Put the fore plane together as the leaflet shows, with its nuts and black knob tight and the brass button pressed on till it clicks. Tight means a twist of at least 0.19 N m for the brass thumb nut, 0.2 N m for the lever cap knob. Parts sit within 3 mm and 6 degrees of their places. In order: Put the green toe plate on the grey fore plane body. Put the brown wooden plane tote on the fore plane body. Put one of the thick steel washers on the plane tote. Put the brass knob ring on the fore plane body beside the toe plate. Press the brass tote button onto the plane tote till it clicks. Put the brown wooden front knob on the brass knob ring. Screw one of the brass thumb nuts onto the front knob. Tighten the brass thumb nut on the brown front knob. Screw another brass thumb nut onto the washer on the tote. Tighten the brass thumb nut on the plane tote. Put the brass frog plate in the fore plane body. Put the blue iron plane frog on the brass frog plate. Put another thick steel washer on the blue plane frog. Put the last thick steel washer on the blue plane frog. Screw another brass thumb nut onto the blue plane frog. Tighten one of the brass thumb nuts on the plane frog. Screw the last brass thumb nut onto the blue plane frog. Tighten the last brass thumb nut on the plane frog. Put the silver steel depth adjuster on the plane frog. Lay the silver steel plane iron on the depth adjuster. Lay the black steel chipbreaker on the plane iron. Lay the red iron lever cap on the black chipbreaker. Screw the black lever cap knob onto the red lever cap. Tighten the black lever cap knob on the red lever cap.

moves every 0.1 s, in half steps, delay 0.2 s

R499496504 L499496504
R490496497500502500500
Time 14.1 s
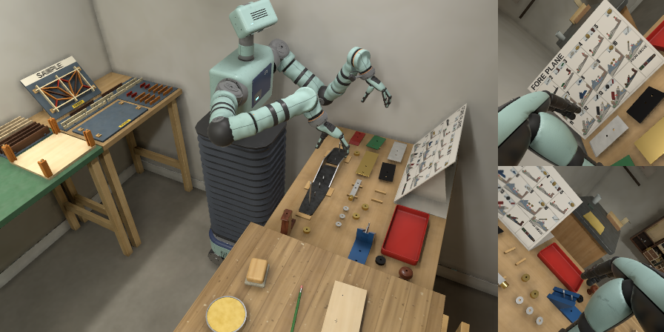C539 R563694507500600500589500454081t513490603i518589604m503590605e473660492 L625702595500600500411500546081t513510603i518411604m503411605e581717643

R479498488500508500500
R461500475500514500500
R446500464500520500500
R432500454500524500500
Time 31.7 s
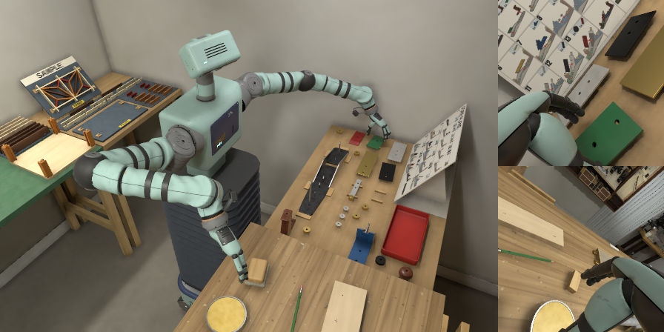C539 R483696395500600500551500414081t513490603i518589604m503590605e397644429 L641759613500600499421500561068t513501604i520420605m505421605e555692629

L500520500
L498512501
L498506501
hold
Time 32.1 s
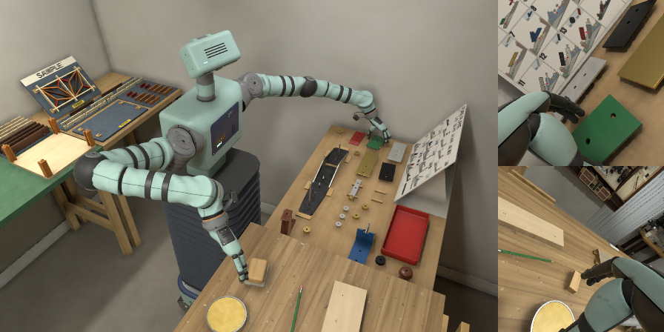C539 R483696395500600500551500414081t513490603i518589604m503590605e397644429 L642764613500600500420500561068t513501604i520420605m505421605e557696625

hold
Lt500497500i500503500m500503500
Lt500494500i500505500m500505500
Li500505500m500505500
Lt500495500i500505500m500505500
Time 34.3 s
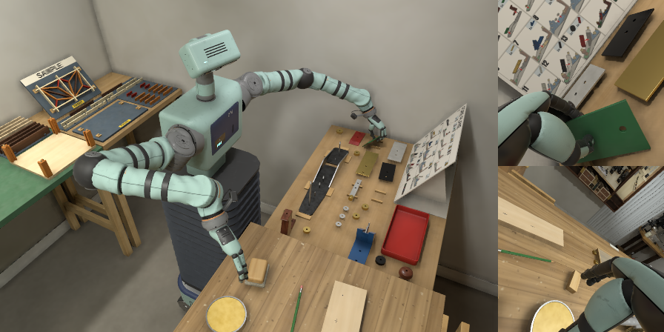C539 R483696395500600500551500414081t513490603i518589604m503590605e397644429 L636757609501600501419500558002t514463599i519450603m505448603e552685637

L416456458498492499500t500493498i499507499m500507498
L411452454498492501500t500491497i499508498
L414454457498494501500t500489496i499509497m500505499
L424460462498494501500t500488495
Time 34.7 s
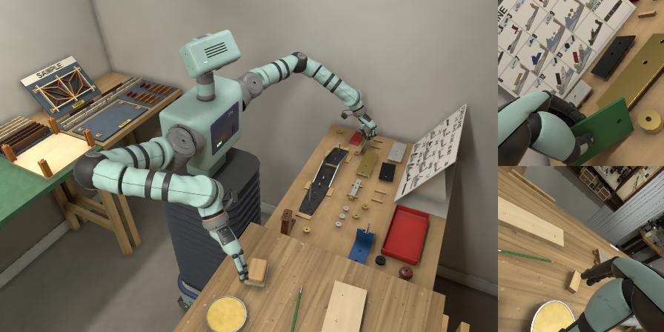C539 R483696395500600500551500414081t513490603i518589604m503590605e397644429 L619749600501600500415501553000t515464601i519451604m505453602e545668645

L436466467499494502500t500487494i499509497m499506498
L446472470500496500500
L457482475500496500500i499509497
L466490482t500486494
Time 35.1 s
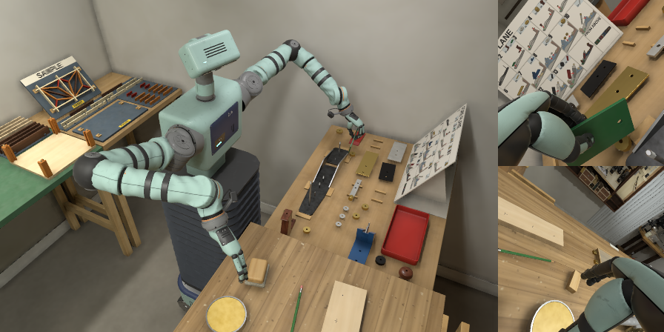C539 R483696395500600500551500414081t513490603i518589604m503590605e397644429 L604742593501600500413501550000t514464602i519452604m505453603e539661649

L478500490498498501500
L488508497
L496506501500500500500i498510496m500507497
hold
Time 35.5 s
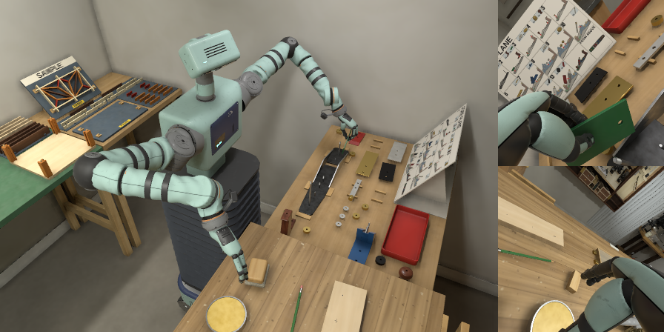C539 R483696395500600500551500414081t513490603i518589604m503590605e397644429 L600742590501600499412501548000t514464602i520452604m505453603e538660650

L498496499
hold
L498494499
L498482501
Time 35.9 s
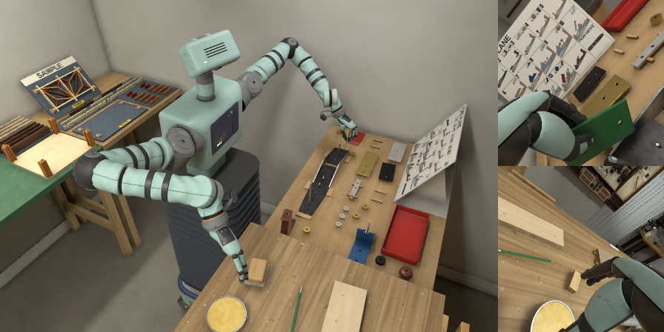C539 R483696395500600500551500414081t513490603i518589604m503590605e397644429 L600743590501600500412501548000t514464602i519452604m505453604e538661650

L498472501
L499468496499500502500
L501470488
L507480475497500503500
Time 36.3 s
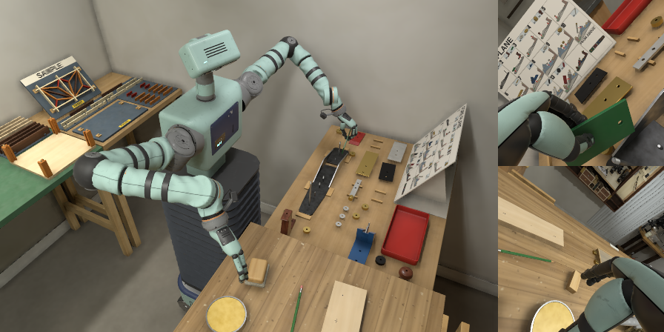C539 R483696395500600500551500414081t513490603i518589604m503590605e397644429 L600739590501600500412501548000t514464602i519452604m505453604e537658650

L511492462494500507500
L518502445493498510500
L523510427492498512500
L528514408489498516500e561544445
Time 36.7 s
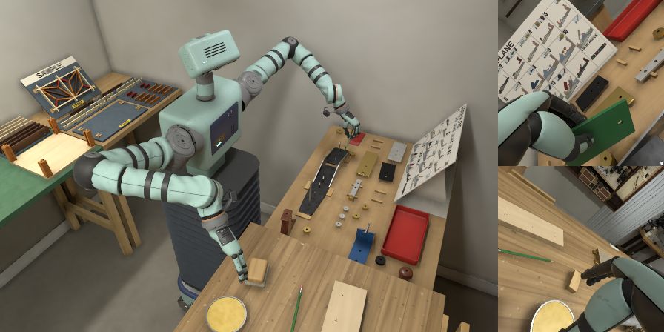C539 R483696395500600500551500414081t513490603i518589604m503590605e397644429 L602737581495600496412498548000t514464602i519452604m505453604e542662647

L532518393486498519500
L535518385486498519500
L534518387487498517500
L531516397487498517500
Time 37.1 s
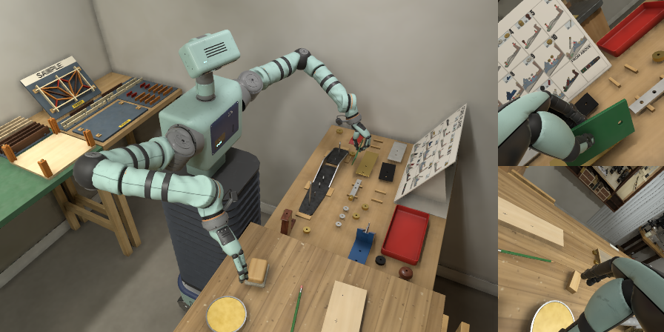C539 R483696395500600500551500414081t513490603i518589604m503590605e397644429 L610742558481597487412489547000t514464602i519452604m505453604e556673632

L529516406487498515500
L525514420488498511500i498511496m500506498
L522512431491498510500
L517514449493498509500
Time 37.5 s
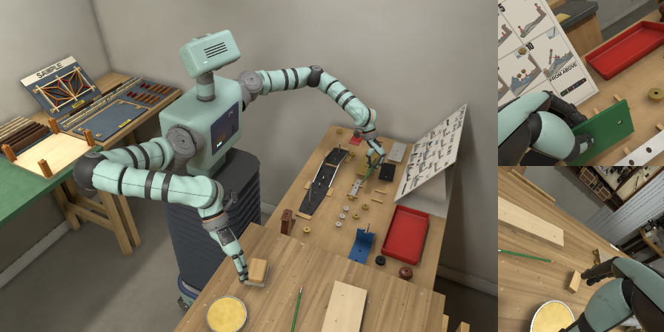C539 R483696395500600500551500414081t513490603i518589604m503590605e397643430 L616746538470593479414483548000t514464602i519452604m505453604e564683613

L510518463495498505500
L506516479496498501500
L504512493
L501506502
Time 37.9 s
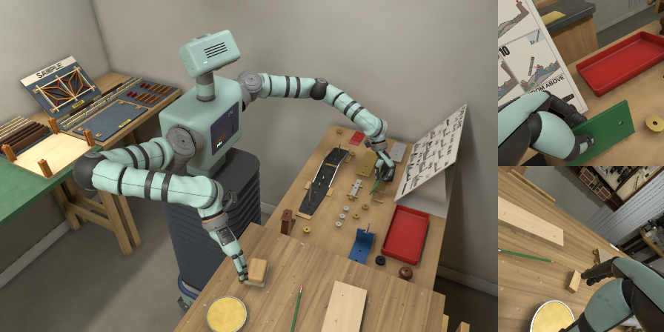C539 R483696395500600500551500414081t513490603i518589604m503590605e397643430 L619750527464590474415479548000t514464602i519453605m505453604e566689602

hold
hold
hold
hold
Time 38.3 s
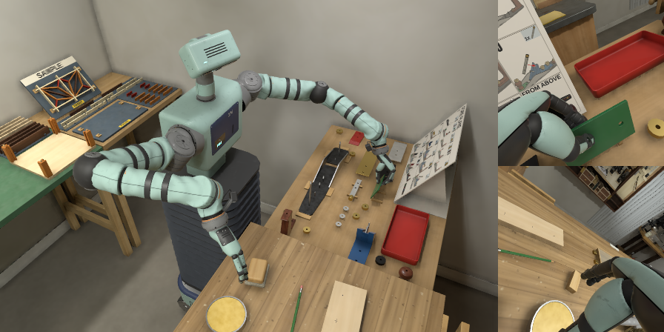C539 R483696395500600500551500414081t513490603i518589604m503590605e397643430 L620751527465590474414480547000t514464602i519453605m505453604e566690602

hold
hold
L497496503
hold
Lt500485493i499512495m500507497
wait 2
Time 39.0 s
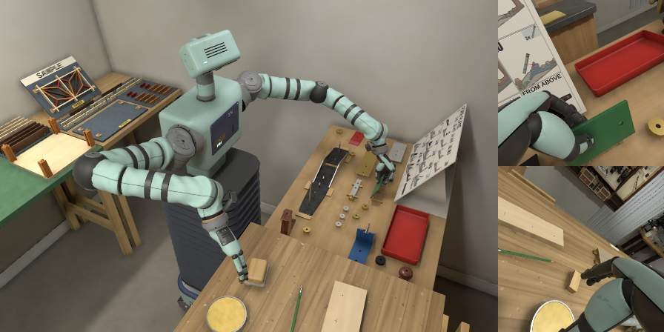C539 R483696395500600500551500414081t513490603i518589604m503590605e397643430 L620752527465590474414480547000t514464602i519453605m505453604e566690602

L502502501499500504500
L506508500
L504512501498500501500
L499512502
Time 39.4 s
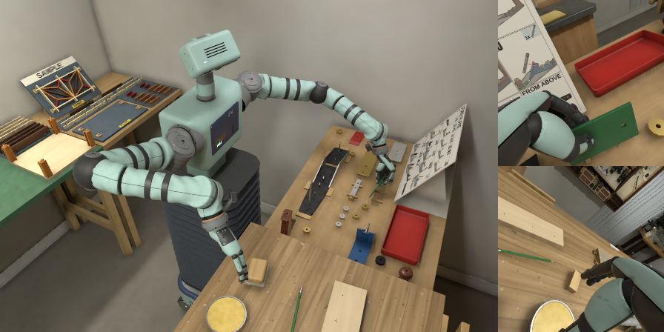C539 R483696395500600500551500414081t513490603i518589604m503590605e397643430 L620752527463589473415479548000t514465602i521454604m506453605e566691600

L499508502
L498502501500498500500
L498500501
L498500501500500500500t501488495i497508496m499506497
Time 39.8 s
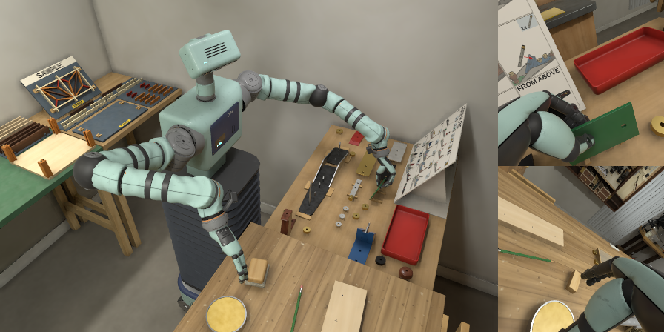C539 R483696395500600500551500414081t513490603i518589604m503590605e397643430 L621755526463589473415479547000t514465602i521454604m506453605e565693599

Lt500496499i499503499m500502499
Lt500501500i500499500m500499500
Lt500501500i501499500m500498500
Lt500501500i501498500m500498500
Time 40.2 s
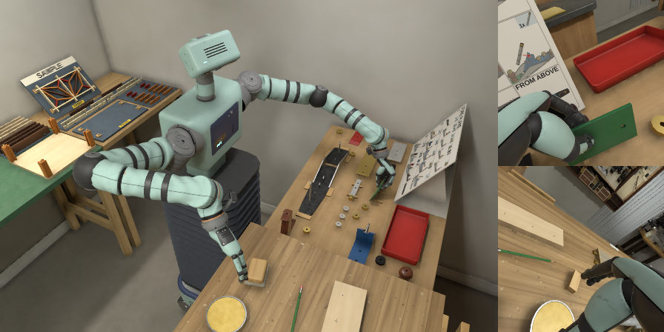C539 R483696395500600500551500414081t513490603i518589604m503590605e397643430 L620756526463589473414479547000t514466603i520453605m506453604e565693599

Lt500501500m500498500
Lt500502500i500498500m500498500
L498496501503500497500t499506500i500495500m500496500
L496496501505502491500t499505501i499496500m500497500
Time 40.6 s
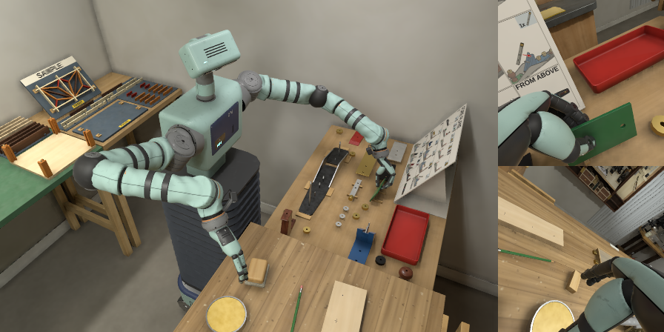C539 R483696395500600500551500414081t513490603i518589604m503590605e397643430 L620756526463589473414479547004t514467603i521451605m506450605e565693599

L494496500505502491500t499509501i499492500m500494500
L493494502507502491500t500506501i499495500m499497500
L496494501507502490500t500509501i499494501m499494501
L496496501507500491500t500504500i499498500m499498500
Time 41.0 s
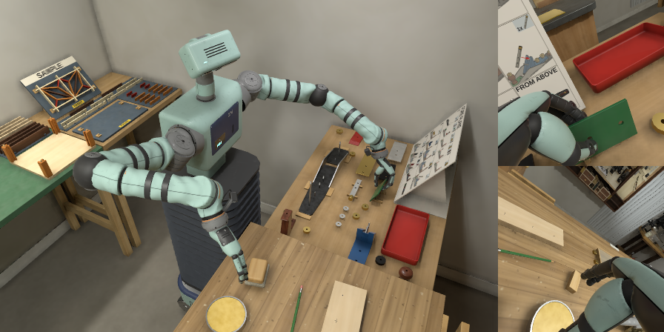C539 R483696395500600500551500414081t513490603i518589604m503590605e397643430 L620756526467592476414482547016t513474604i521444605m506445605e566691600

L496496501507500491500t500507500i500494500m500494500e502486499
L495496503505502489500t500502500i500499500m500498500
L494494500505502491500t500507500i500494500m500493500
L494496500507502491500t500503500i500499500m500497500
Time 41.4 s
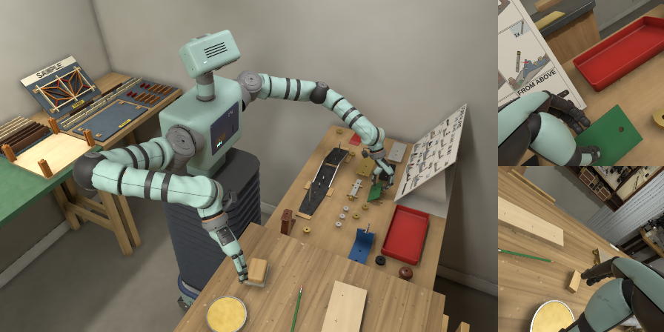C539 R483696395500600500551500414081t513490603i518589604m503590605e397643430 L620756526475595482413486547030t513481604i520438605m505439605e566688601

L496496501507502491500t500508500i500494500m500493500
L496494501507500491500t500503500i500499500m500499500
L494496500507500490500t500507500i500493500m500494500
L494496500507502490500t500502500i500498500m500498500
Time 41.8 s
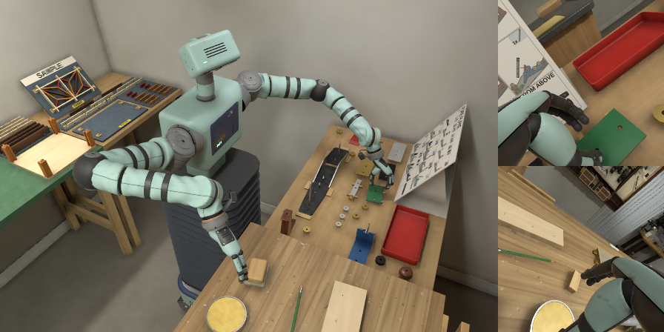C539 R483696395500600500551500414081t513490603i518589604m503590605e397643430 L619755526481597487412490547041t512487604i520434605m505434605e566687601

L496496501505502491500t500507500i500493500m500493500
L496496501505502491500t500502500i500499500m500498500
L493496502507502491500t500507500i500493500m500494500
L496496501507500491500t500502500i500498500m500499500
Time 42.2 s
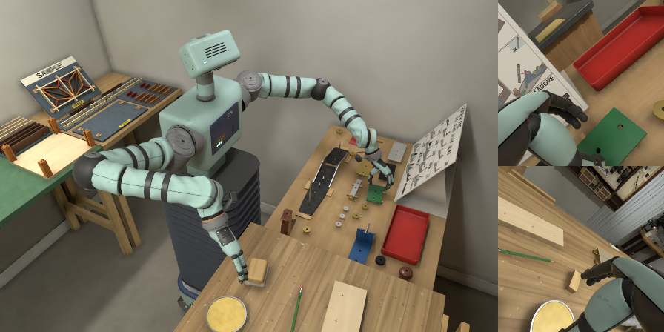C539 R483696395500600500551500414081t513490603i518589604m503590605e397643430 L618755526488599491412494548049t512491604i520430605m505430605e567686601

L496496501507500491500t500507500i500493500m500493500
L494496500507502490500t500506500i500494500m500494500
L494496500507502490500m500494500
L496498501505502491500
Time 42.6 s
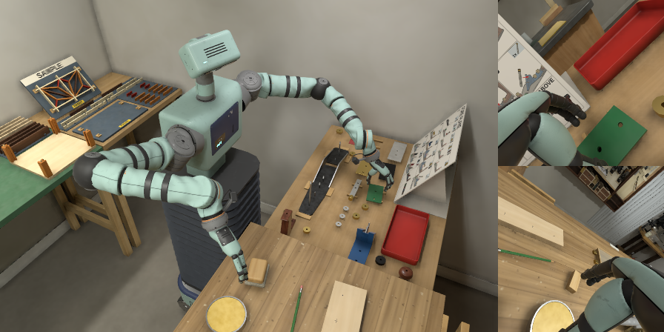C539 R483696395500600500551500414081t513490603i518589604m503590605e397643430 L618755526495600497412497548059t512496604i520424606m505425605e567685601

L502502501
L507506498
L507508496
L507510496
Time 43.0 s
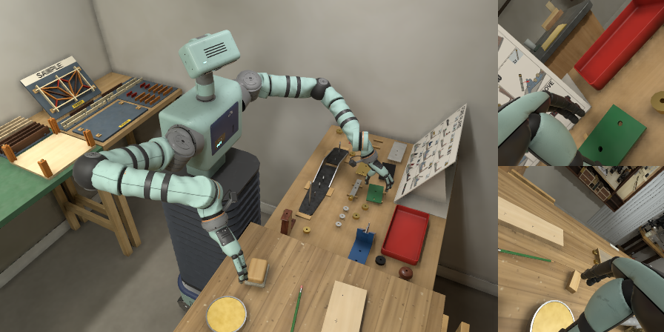C539 R482696395500600500551500414081t513490603i518589604m503590605e397643429 L618756526500600500413500549067t512500604i520421606m505421605e567686600

L507512496
L507512498
L505514497
L504514499
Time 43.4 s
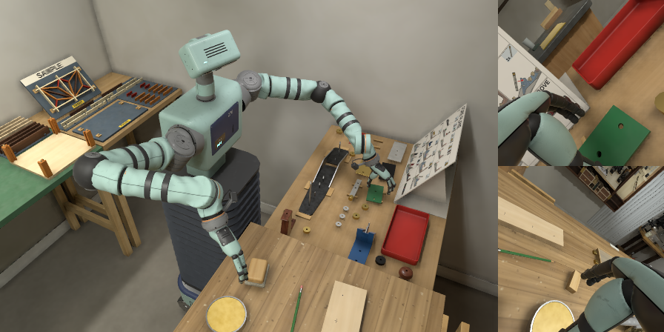C539 R483696395500600500551500414081t513490603i518589604m503590605e397643430 L620759525499600500413500549067t512501604i520421606m505421605e567688597

L504512501e500504485
L502510501
L502506499
L504504499
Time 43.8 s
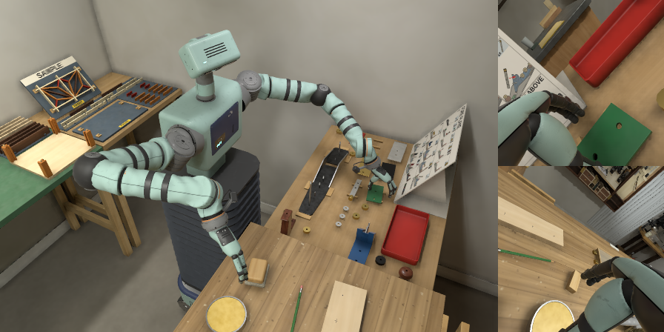C539 R483696395500600500551500414081t513490603i518589604m503590605e397643430 L621763524499600500413500549067t512501604i520421606m505421605e566689595

L505502497t501500500
L505500497
hold
hold
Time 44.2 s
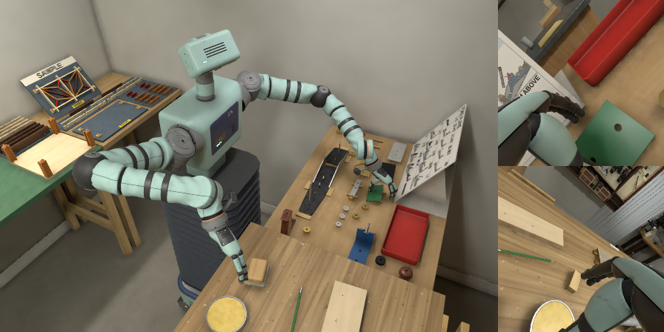C539 R482696395500600500551500414081t513490603i518589604m503590605e397643429 L622764523499600500413500549069t512502604i520421606m505421605e566690593

Lt501498501
hold
Lt501497501
L502496501
hold
L502494501
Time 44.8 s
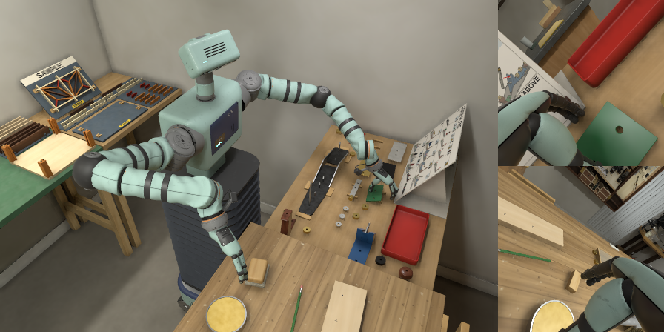C539 R482696395500600500551500414081t513490603i518589604m503590605e397643429 L623763523499600500413500549069t513502604i520421606m505421605e566690593

L502494501t500496501
L502492501
L502490501
L499488502t500498500
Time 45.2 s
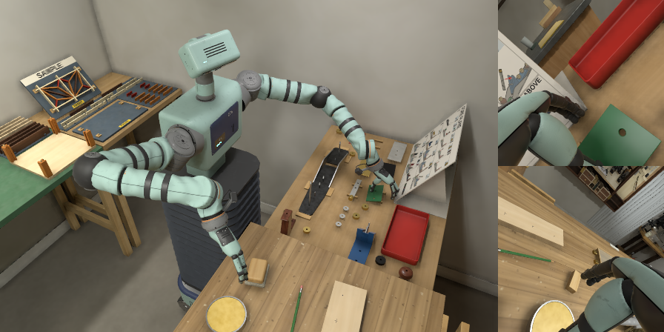C539 R483696395500600500551500414081t513490603i518589604m503590605e397643429 L623763523499600500413500549068t513501605i520421606m505421605e566690592

L497486503501498498500
L492484508502494499500t500501499
L484486512500490500500t500502499
L479488515500488500500
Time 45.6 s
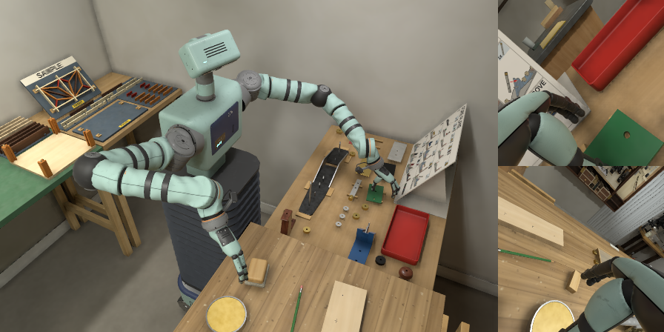C539 R483696395500600500551500414081t513490603i518589604m503590605e397643429 L623760523500600500412500547066t513499605i520421606m505421605e567688594

L479488517500488500500
L481488515500488500500
L484488514500490500500
L490490507500494500500
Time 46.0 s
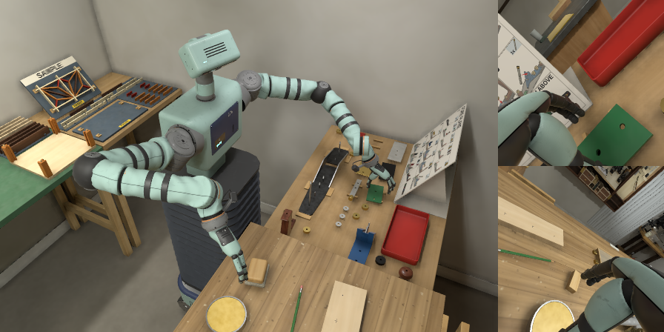C539 R482696395500600500551500414081t513490603i518589604m503590605e397643430 L619758526500600500408500539067t513501604i520421606m505421605e567687598

hold
hold
L499498502
L499500504
L497512503
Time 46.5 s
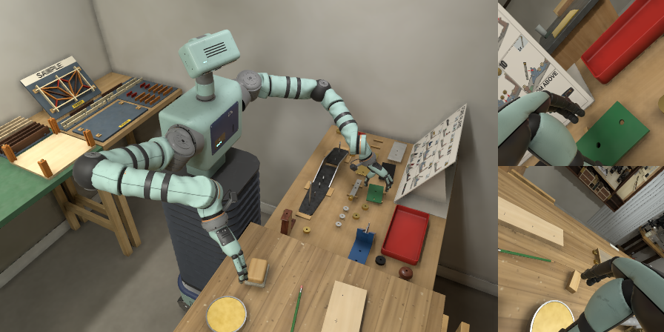C539 R483696395500600500551500414081t513490603i518589604m503590605e397643429 L618757527501600500407500536067t513501604i520421606m505421605e567686599

L497526503498500499500
L498528501
L498522501
L499512502
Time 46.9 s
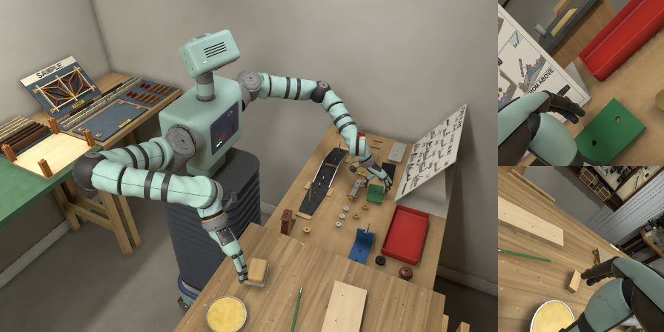C539 R482696395500600500551500414081t513490603i518589604m503590605e397643429 L617762527500600500407501536067t513501604i520421606m505421605e566689598

L499508504
hold
hold
Lt500494500i500504500m500506501
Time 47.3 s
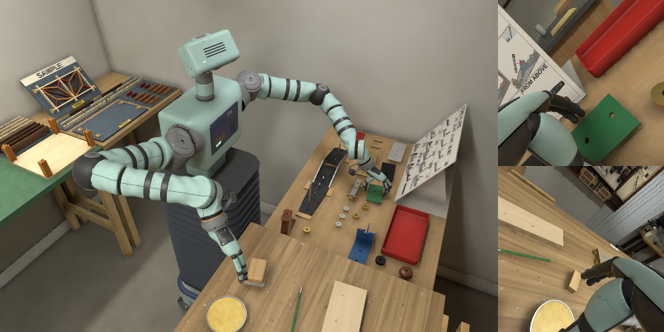C539 R482696395501600500551500414081t513490603i518589604m503590605e397643429 L617763527502600499407502536068t513501604i520421606m505420604e566691598

hold
Lt500494500i500504500m500506501
Lt500494500i500504500
Lt500499500i500504500
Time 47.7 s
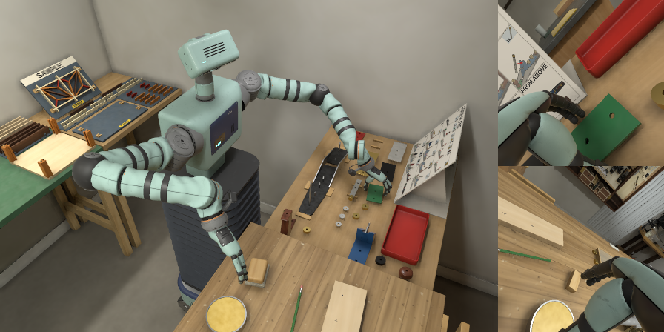C539 R482696395500600500551500414081t513490603i518589604m503590605e397643429 L618763527502600499407502536061t513496604i520424606m505422605e566691598

Li500504500
Li500499500
hold
Lm500505501
Lt500491500i500504500
Lt500482499i499509500m500509500
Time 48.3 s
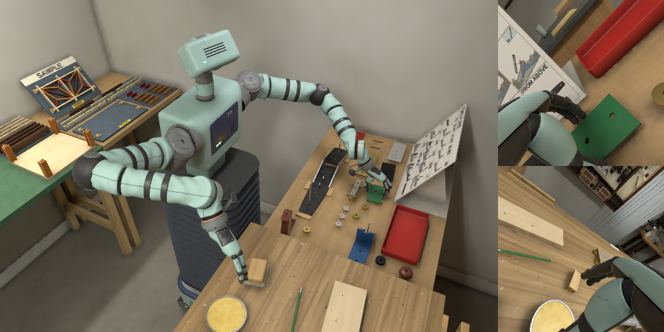C539 R482696395501600500551500414081t513490603i518589604m503590605e397643429 L618763527502600499407502536059t513495604i520425606m505422605e566691598

Lt501474496i499513499m500513499
Lt501477497m500514499
Lt502483498m500509500
Lt502490499i499509500m500504500
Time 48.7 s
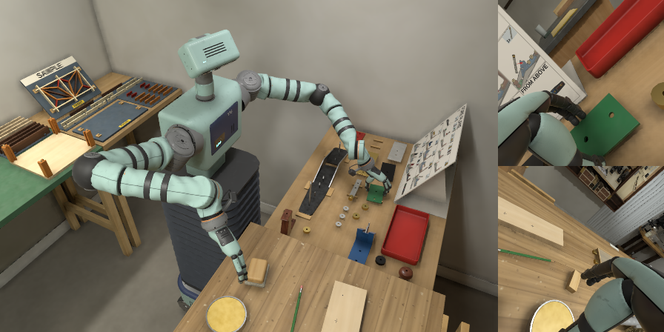C539 R482696395501600500551500414081t513490603i518589604m503590605e397643429 L618763527502600499407502536050t512489604i520427605m505427604e566690598

L499512504t501495499i500504500
Lt501493499i500505500m500504500
Lt501495500i500503500m500503500
Lt501503501i500498501m500499501
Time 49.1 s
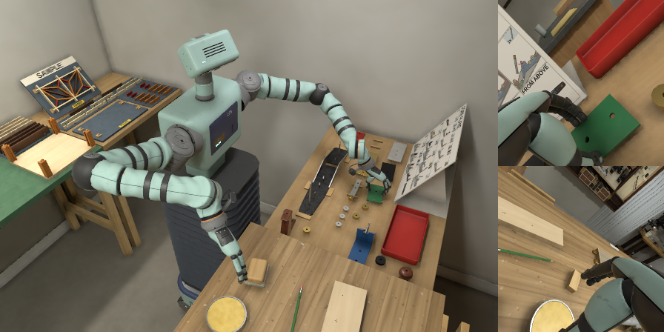C539 R482696395501600500551500414081t513490603i518589604m503590605e397644429 L618763527501600499407502536043t512485604i520430605m506428605e566690598

Lt501513501i500492500m500494500
Lt501516500i500490500m500493500
Lt501519500i500489500m500492500
Lt501517499i501491499
Lt500506500i500498500
Lt499500500i500501500m500495502
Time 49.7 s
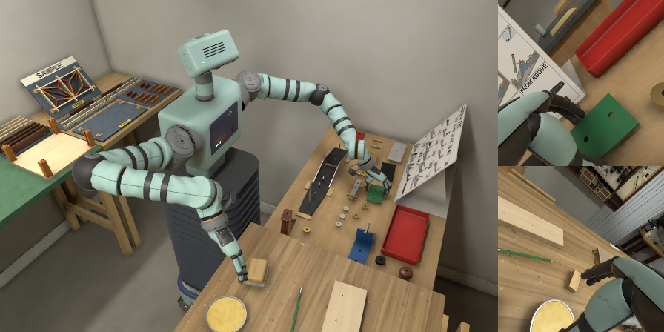C539 R482696395500600500551500414081t513490603i518589604m503590605e397644429 L618763527502600499407502536068t513502604i520419605m505423604e566691598

L499500504t500497500m500495502
L499488504t500497500m500494502
L501476504
L501466502m500499500e505474504
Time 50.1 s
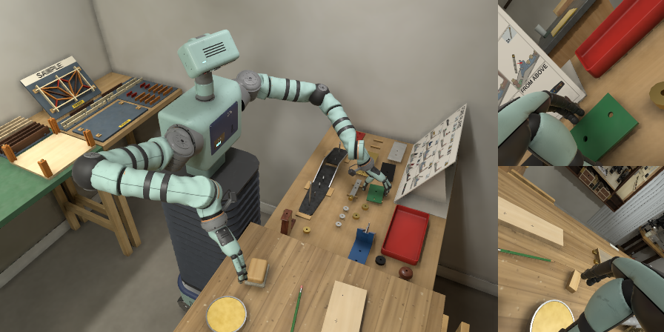C539 R482696395500600500551500414081t513490603i518589604m503590605e397644429 L617763527501600500407501536069t513502604i520420605m505419606e566690598

L498470501m500502499
L495482503m500503499
hold
L499498502
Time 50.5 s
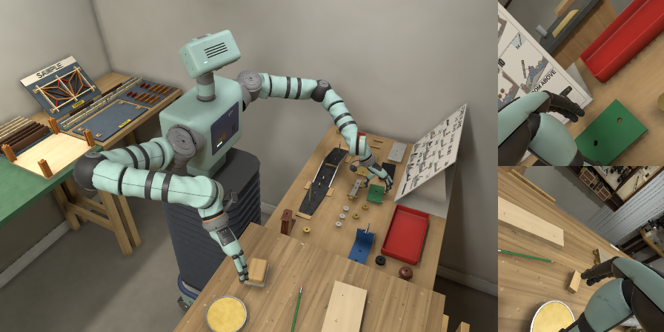C539 R483696395500600500551500414081t513490603i518589604m503590605e397643430 L618758527501600500407501536069t513501604i520420605m505419606e567686599

hold
hold
L501512502500502500500
L502526501500504500500
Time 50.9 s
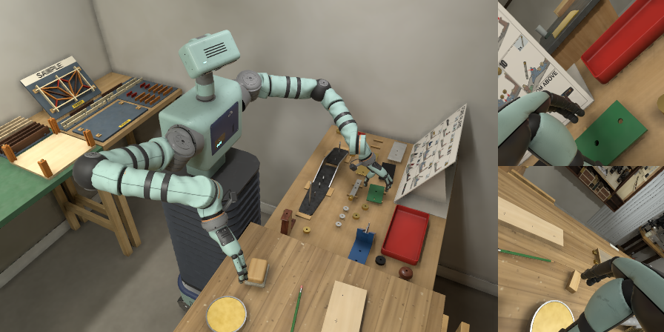C539 R483696395500600500551500414081t513490603i518589604m503590605e397643430 L618757527501600500407501536068t513501604i520420605m505420605e567686599

L502526501
L499520502
L498514501
L499506502
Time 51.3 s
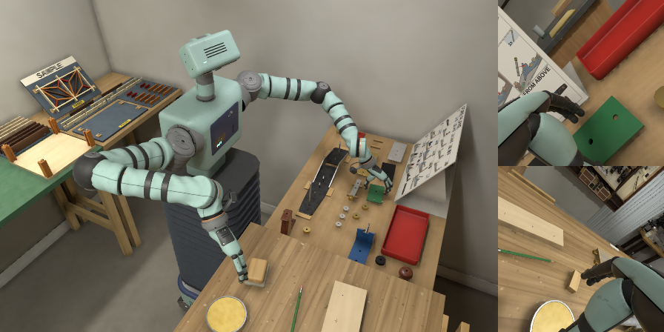C539 R483696395500600500551500414081t513490603i518589604m503590605e397643430 L618763527500600500408500538068t513501604i520420605m505420605e566690598

L499502504
hold
hold
L499502504
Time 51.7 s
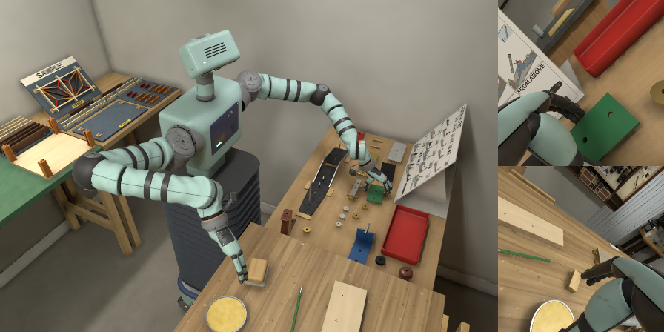C539 R482696395500600500551500414081t513490603i518589604m503590605e397643429 L618764527501600500408501538068t513501604i520420605m506420605e566690597

Lt500496500i500503500m499503501
Lt500494500i500505500m499506500
L501500504500500500500i500505500
Lt500494500i500505500m499505500
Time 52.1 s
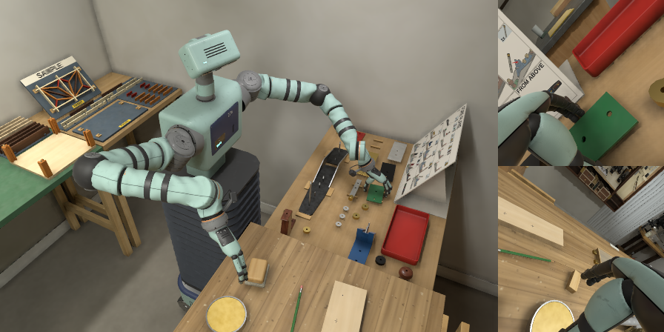C539 R482696395500600500551500414081t513490603i518589604m503590605e397643429 L618765526501600500408501538064t513498604i520422605m506421605e566690597

Lt500494500i500505500m499505500
Li500505500m499505500
Lt499500500i501500500m499505500
Lt500496500i500502500m499502500
Lt500486499i499506500m499505499
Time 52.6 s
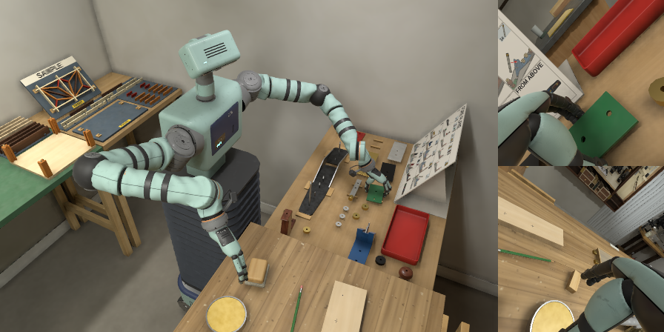C539 R482696395500600500551500414081t513490603i518589604m503590605e397643430 L618765527501600500408501539055t513494604i520426605m506426605e566691597

Lt501477498i499511500m499509499
Lt502475496i499512499m499511498
Lt502476496i499514499m499513498
Lt503478495i499517498m499509499
Li499517498
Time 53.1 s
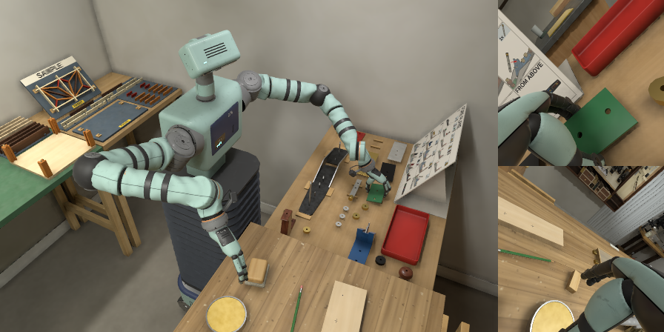C539 R483696395500600500551500414081t513490603i518589604m503590605e397643430 L618765527501600500408501539043t512487604i520428605m506433604e566691597

Lt503477495
Lt502482497i499511500m499504500
Lt500501500i500497501m500498500
L499496502t498516502i501487501m500495500
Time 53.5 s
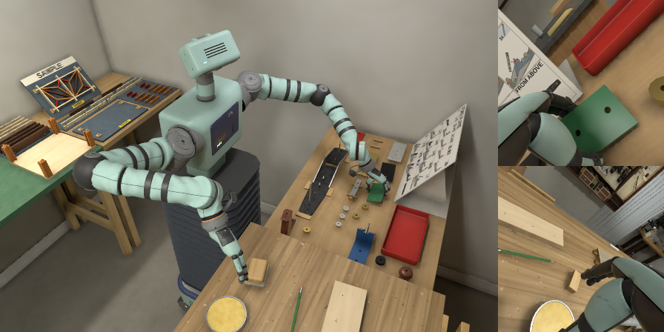C539 R482696395500600500551500414081t513490603i518589604m503590605e397643430 L618765527501600500408501538019t514472602i519442604m506439604e566691597

Lt498517502i501488500m500494500
Lt499512501i500492500m500495500
Lt500507501i500495500m500495501
Lt500509500i500494500m500492500
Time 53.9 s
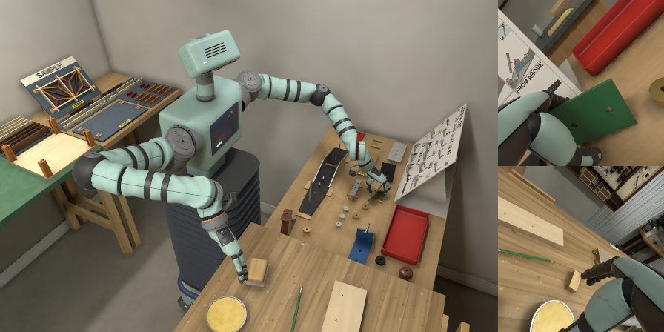C539 R482696395500600500551500414081t513490603i518589604m503590605e397643430 L618765527501600500408501538043t512487604i520429605m506434604e566691597

Lt500511500i500491500m500486501
Li500494501m499485501
Li500498500m499487500
Li500501500m498491500
